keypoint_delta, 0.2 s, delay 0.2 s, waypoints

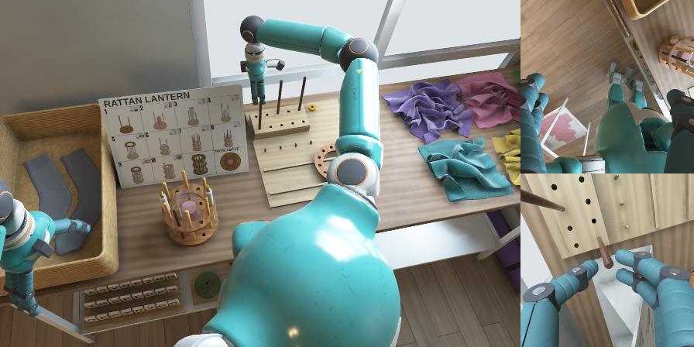R 30 957 868, 10 99 -13, 1 -13 -99, 18, tips 0 -18 146, 12 17 147, -12 17 147. L -317 665 219, 0 100 1, 39 -1 92, 126, tips 0 75 145, 12 -74 147, -12 -74 147. Base. Camera 1162, 3 85 52, 100 -4 0

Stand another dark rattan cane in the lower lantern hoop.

R501499501499499492498501506t500505500i500496501m500500500 L500500500 B500500500
